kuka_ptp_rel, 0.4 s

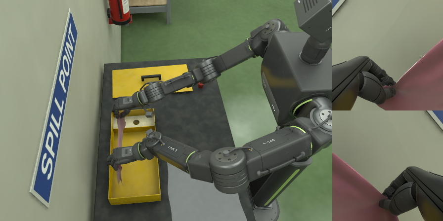R joints 43 9 -39 75 -4 -56 42, 702 -72 225, 39 0 -92, 92 1 39, 0, tips 12 29 104, 16 40 105, 3 38 105, -10 38 102, -23 39 91. L joints 93 25 -125 79 21 -43 107, 700 135 222, 38 1 -92, -92 -1 -38, 2, tips 12 -31 104, 20 -41 105, 3 -50 104, -10 -40 103, -24 -41 92. Torso joints 895. Base. Camera 552 603 1152, -5 -60 -80, -100 7 1

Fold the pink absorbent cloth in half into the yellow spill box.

R: PTP_REL {A1 -0.63, A2 -3.43, A3 -0.79, A4 -11.38, A5 -6.03, A6 9.77, A7 4.61}
L: PTP_REL {A1 -8.31, A2 -2.27, A3 1.90, A4 -9.57, A5 -7.66, A6 4.22, A7 3.65}
L: GRIP(0.0)
